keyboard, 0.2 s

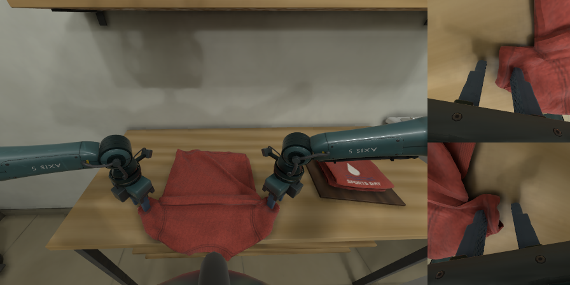R 190 451 287, 0 100 1, 81 0 59, 32. L -220 449 276, -1 100 0, 87 1 -50, 32. Base. Head 0 38. Camera 1268, 0 62 79, 100 0 0

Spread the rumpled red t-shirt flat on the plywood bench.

R> r3 e1 L> r4
